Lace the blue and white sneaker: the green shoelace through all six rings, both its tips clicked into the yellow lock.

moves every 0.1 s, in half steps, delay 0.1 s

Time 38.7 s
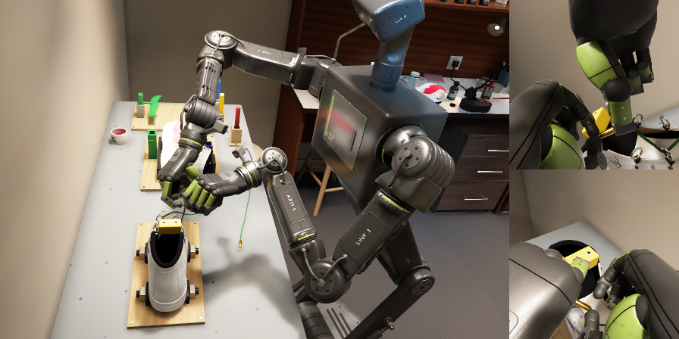C534 R477663439529589465424499435005t517533606i518562608m506543574r490541566l479539559e486603547 L481660432451578462569562538000t518462606i520449608m506455563r490457556l478458551e560677406

Ri501495500e498506495
R504500497t500496500i501495500
R503500499i500495500
Rt500499499i500499499
Rt500503499i500498498m500500498r500500498l500500499
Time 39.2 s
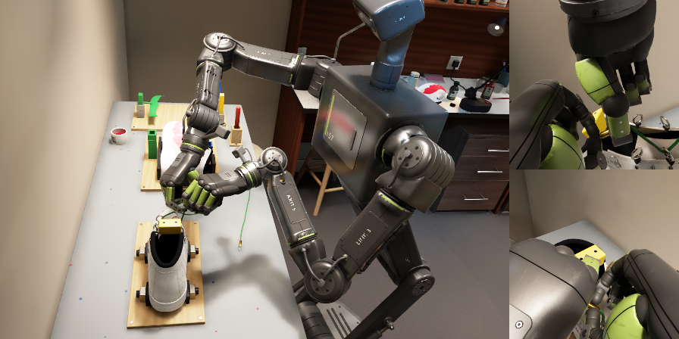C534 R478665438529589465424499435000t517534606i519554608m506543574r490541566l479539559e486604546 L481660432451578462569562538000t518462606i520449608m506455562r490457556l478458551e560677406

Rt501504499m500500497r500500497l500500497
Rt501504499i501497499m500500497l501500497
Rm500500497r500500497
Rm500500497r500500497l501501498
Rt500503499i500497499m500500497l500500498
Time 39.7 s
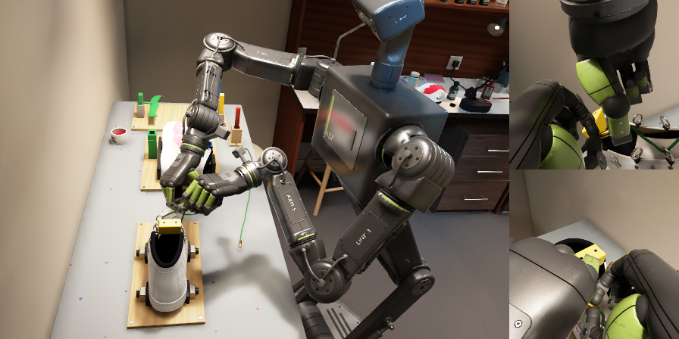C534 R478665438529589465424499435000t518536606i520553607m506544570r490540562l479539556e486605546 L481660432451578462569562538000t517462606i520449608m506455562r490457556l478458551e560677406

Rm500500497r500500497l500500498
Rt500504499m500500497l500500498 Li504516487
Ri500496498m500500497r500501498
hold
Ri501496498m500501498r499501499l500501499
hold
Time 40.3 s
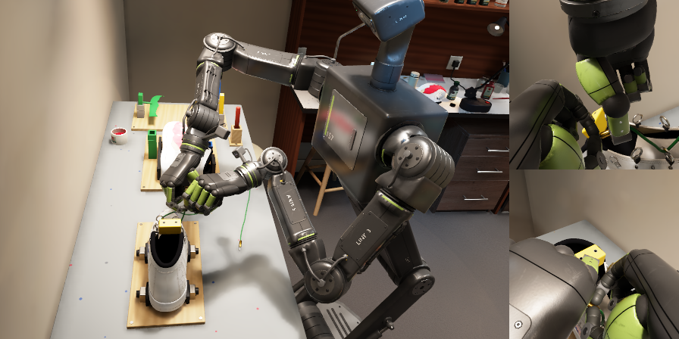C534 R478665438529589465424499435000t518536606i519553608m506544565r490541559l479540553e486604546 L481660432451578462569562538000t517462606i519449608m506455562r490457556l478458551e560677406

Rr500501499 Lt501489494i503512491
R504496500 Lt500496498i501505497
L503496499t500501500i500499500
R503496499 L503494499t500503500i500497500
L504494497t500506501i499495500
R503496499 L510492494t500509502i498489500m500501505r500501502l500502503
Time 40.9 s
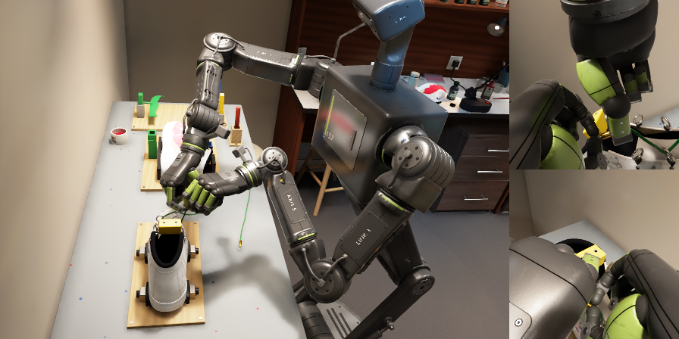C534 R478665438529589465424499435000t518536606i519553608m506545564r490542558l479541553e486604546 L481660432451578462569562538000t517464606i519448608m506455562r490457556l478458551e560677406

R504494502 L516488488501500498500t500505500i499491500m500501506r500502506l500501503
R506492506500502500500 L514488478500502496500t500500499m500501507r500501504l500501504
R509488509 L508488468500506491500m500500506r500501503
R512482516500506500500 L498492458500510484500m500500505r500500502l501502504
R512478520503512499500 L488494450498512478500m500501504e493478458
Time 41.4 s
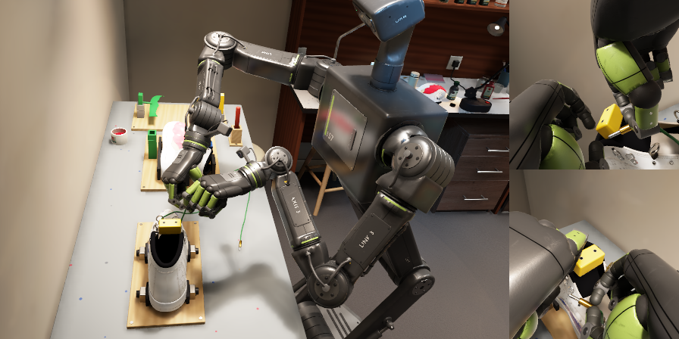C534 R479663439529589464423499436000t517536606i519553608m506545564r490542558l479541553e486604547 L483658427454581463573558536006t517468606i518438608m506456571r490459561l478459556e561676403

R511480522504520500500 L478494449499514472500m500500502r500500502l501501503e484470459
R507482520506528501500 L469494451498516470500m500500501r500500502e478466465
R501486519506532501500 L466492459499518468500m500500501r500500502
R498490517506534501500 L461492463499518468500r500500502l500500501
R494494515506536501500e498488483 L459492471499518468500
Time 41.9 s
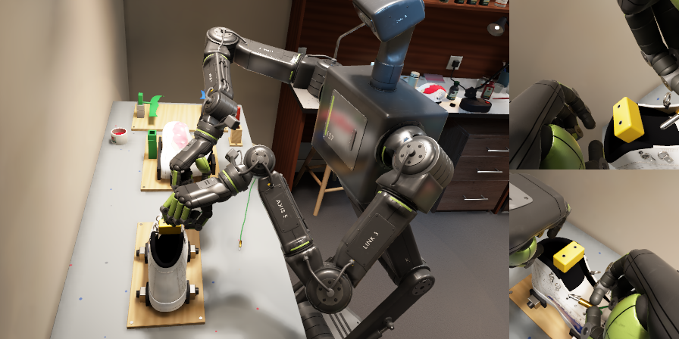C534 R480659445520591463410502456000t517537606i519553608m506545564r490542558l479541553e487601550 L476657414473591468591535523006t517468606i518437608m506456574r490459564l479461559e556668393

R492498511506536501500e496490477 L457494479499518468500
R488502509506536501500e496494470 L458494486499518468500
R485508506506536501500e495496463 L457496490498518470500
R485510503506536501500 L457498499498520470500e452446508
R484516500506536501500 L459502508499520468500e453434502
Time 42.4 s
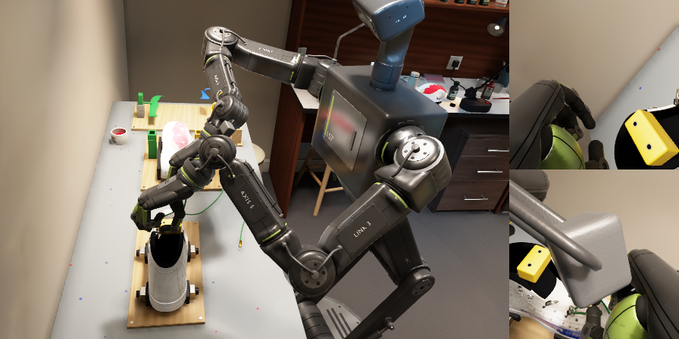C534 R476660447506593464401502489000t517537606i519553608m506545564r490542558l479541553e486599544 L464656409497595469600505506006t517468606i518437608m506457574r490459565l478461560e544656392

R483520498506536501500 L464504512499518468500r500501501e454424500
R481524492506536501500 L468506517499518468500e457424508
R482526488506536501500 L473510524498518470500e461436522
R485530485507536499500 L478516531498516470500e461450542
R487534482507536499500 L486522538498516470500
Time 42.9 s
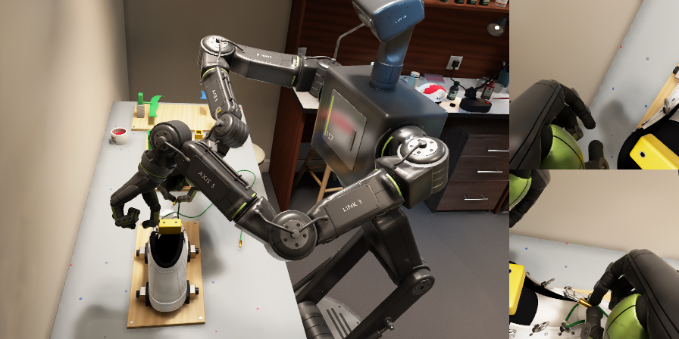C534 R470667446494595469403501523000t517537606i519553608m506545564r490542558l479541553e485601530 L456659414521592466596473488006t517468606i518437608m506457574r490460566l479461560e532637395

R486534479506534501500 L494524545500516470500
R491534479505530503500 L501524544499516472500
R496530482504526502500 L506522540498514478500
R499520486502518501500 L507516529499508486500e488480530
R500510491502510501500 L507508517500504491500e493482517
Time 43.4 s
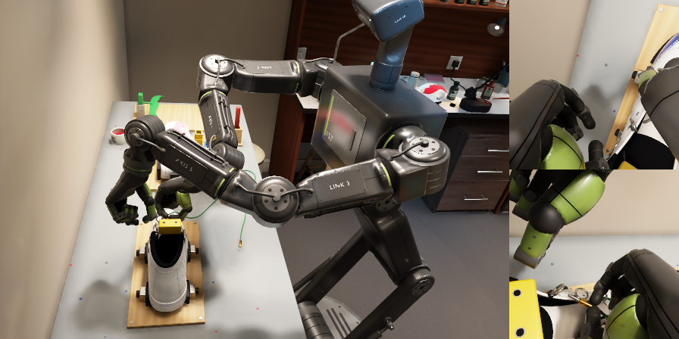C534 R467677441486596477413499550000t517537606i519553608m506545564r490542558l479541553e487609513 L455666425539583461583450476006t517468606i518437608m506457574r490460566l479461560e525629410

L503502506e495488509
hold
R502498501
hold
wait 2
R499500497495500504500 L511504506497500501500
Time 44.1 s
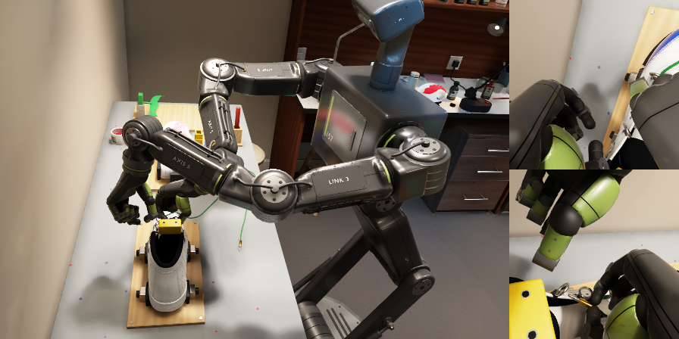C534 R467678440485596478415498552000t517537606i519553608m506545564r490542558l479541553e487610510 L455666426541582460582448475006t517468606i518437608m506457574r490460566l479461560e524627412

R495500493491500509500 L515510510496498500500
R494500490485502510500 L518514510496498500500e504506493
R493500487481504510500 L519514508497498501500e505506487
R492500485478504511500 L514512503
R493498483477504513500e499532506 L509510500
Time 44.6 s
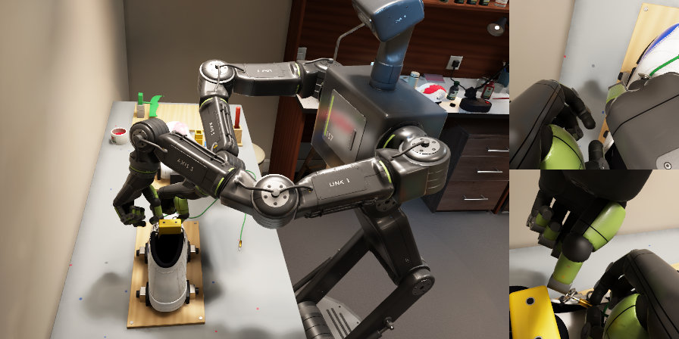C534 R464678437478592469416498554000t517537606i519553608m506545564r490542558l479541553e487612511 L458669428541581459582447478006t517468606i518437608m506457574r490460566l479461560e525629410

R496496486480504512500e499538511 L508506498
R498496492484504509500e500532509 L508504498
R498496495490502506500e501526507
L503500499
R500498500
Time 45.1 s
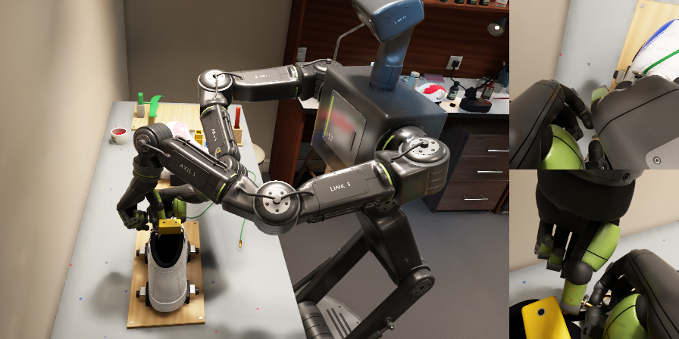C534 R463678433469584456418500557000t517537606i519553608m506545564r490542558l479541553e487620513 L460672428541581459582447478006t517468606i518437608m506457574r490460566l479461560e526631408

hold
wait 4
L504496502
hold
hold
hold
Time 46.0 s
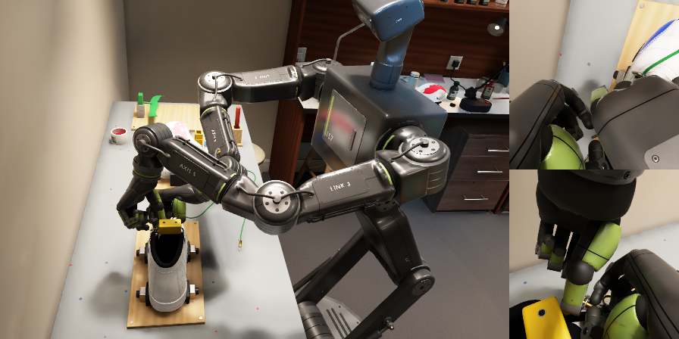C534 R462678433469584455418499557000t517537606i519553608m506545564r490542558l479541553e487620513 L460672428541581459582447478006t517468606i518437608m506457574r490460566l479461560e525631408

L503500499t500496501i500505500
L503504499
L504504497t500496500i500505500
L504502497i501505500
L503500499i500505500
Lt500504500i501505500
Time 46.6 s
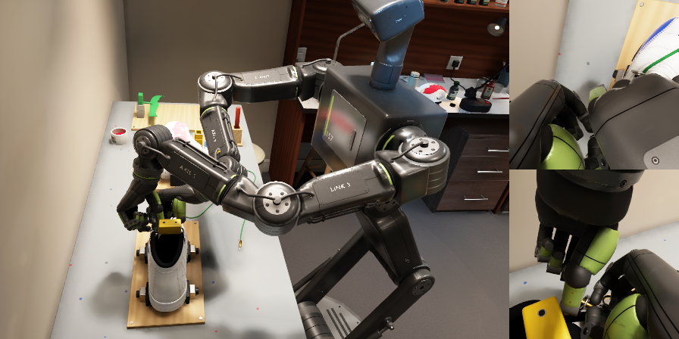C534 R462678433469584455418499557000t517537606i519553608m506545564r490542558l479541553e487620513 L460673427541581459582447478000t517463606i518443608m506457574r490460566l479461560e526632408

Lt500501500i500502499
Lt501494497i501507496m500500498r500499498l500500498
Lt502487493i503511492m500500497r500500497l501500497
Lt502486492i503512492m500500497r500500497
Lt502486492i503513491m500500497r500500497l501499497
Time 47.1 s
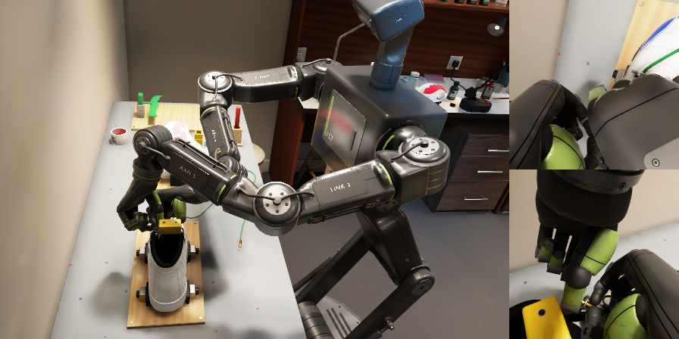C534 R462678433469584455418499557000t517537606i519553608m506545564r490542558l479541553e487620513 L460673427541581459582447478000t518462605i519448607m506457572r490460565l479461558e526632408

Lm500500497r500500497
Lt502485491i503514490m500500497r500500497l500500498
Lm500500497r500500497l500500498
Li503515490m500500497l500500498
Lm500500497r500499497l500499498
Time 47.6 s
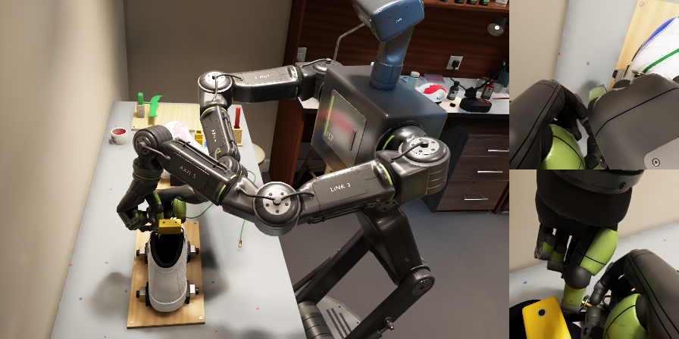C534 R462678433469584455418499557000t517536606i519553608m506545564r490542558l479541553e487620513 L460673427541581459582447478000t518461605i519448607m507457568r490460560l479460555e526632408

Rt501502499
Rt500501500i500499499 L503498499m500500497r500499498l500499498
Rt500499500i500501500
R502496501t500497500i500504500e501512503 L501496498
R504496502t500495500i500506500e501518507 L501496498497500501500m500498499r500499499l500499499
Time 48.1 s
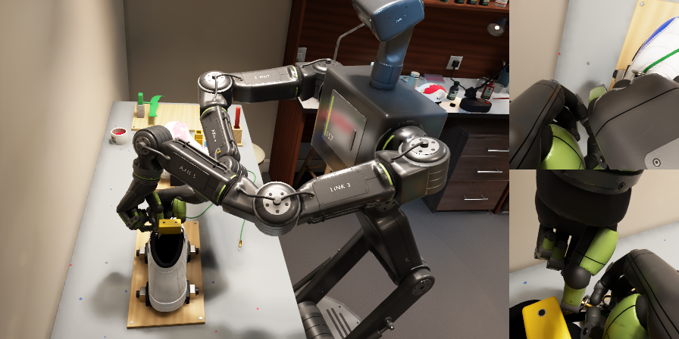C534 R462678433469584455418499557000t517536606i519553608m506545564r490542558l479541553e487620513 L459673427541581459582447478000t518462606i519449608m507456564r490459557l478459552e526632408

R504492505t500494501i499508500m500499504r500500502l500500502e501518507 L500492496497502501500
R508488507t500498500m500500506e500512509 L499490493496504500500
R509484509499502502500m500500506r500498506l500499505 L495486488493504501500i503514489r499499499
R509482509m500500506 L491480484492506502500
R510476507497500505500r500499505l500499504 L491472479493504508500
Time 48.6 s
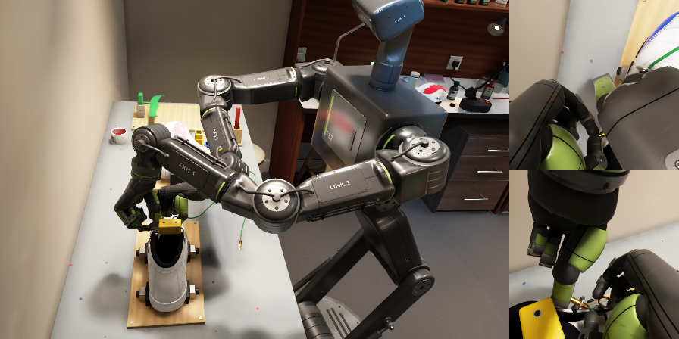C534 R463676435468584455418499557007t517531606i518562608m506544570r490541561l478540555e487623515 L458671426540580455582447478000t518462606i519449608m507455563r490458556l478458551e525630409

R510470507496500511500 L494466478496504511500
R509460505496500520500m500500501 L496452475498502517500
R508452498495500527500m500500501l501500501e499482493 L497440471499500522500
R505448487492500532500e501486485 L497436469501500528500
R499450477492500536500e506506476 L497440469500500530500
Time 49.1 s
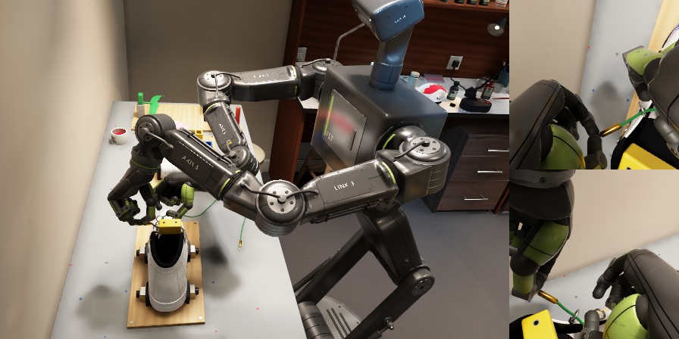C534 R464666436457577452419490557006t517532606i518562608m506544574r490540565l478539559e486620516 L455660419528582451588457478000t518462606i519449608m507455563r490458556l478458551e527627401

R493460467493500535500e512532470 L501448473500498530500
R488470459492502532500e515542467 L503456479501498528500
R488482464493502526500e515540472 L503474486500500521500
R490490472494500519500e513534480 L502484492499500515500
R495494484496500511500e509528491 L501492498500500509500
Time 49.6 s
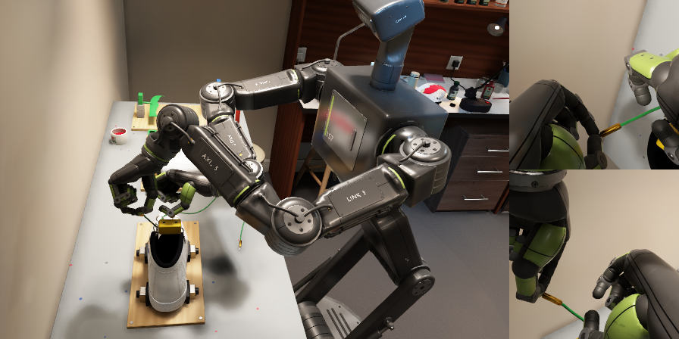C534 R461656427437557448425470559006t517532606i518562608m506544574r490540566l479539559e489627508 L454648412506587451596481478000t518462606i519449608m507455563r490458556l478458551e532627390

R497496496499500506500e506520497
Re502508501
hold
R502498501
hold
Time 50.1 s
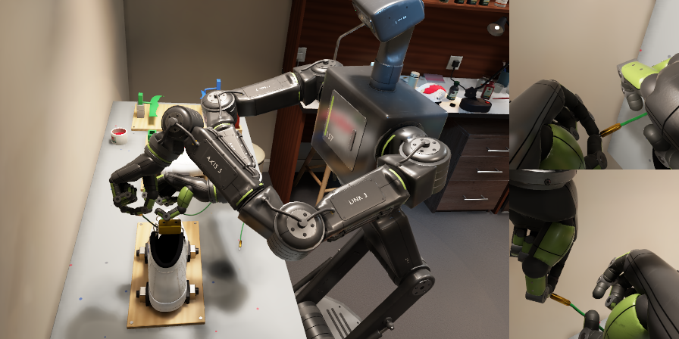C534 R460656424433553447427467559006t517532606i518562608m506544574r490540566l479539559e491631507 L454648412503587451596485479000t518462606i519449608m507455563r490458556l478458551e533628389

hold
R497496494
R492492486501500503500e507508488
R487494482502498505500e508516489
R485498481503498504500t500505500i500495500e508514489
R488502484
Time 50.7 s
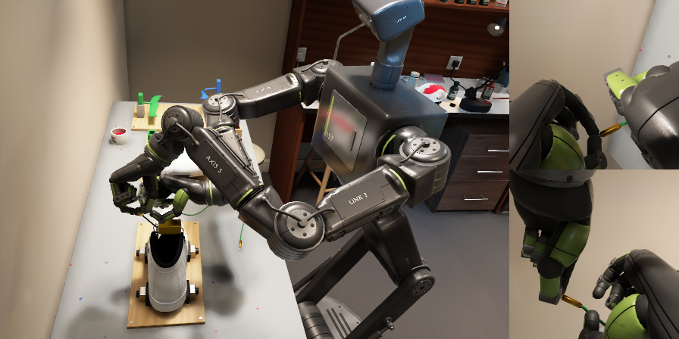C534 R457655421433552447427465558006t517532606i518562608m506544574r490540566l479539559e492632505 L454648412503587451596485478000t518462606i519449608m507455563r490458556l478458551e533628389

R491500491i500495500
R495500497i501494499
R498500499
Rt500501500i501495499
Rt500496501i500496500
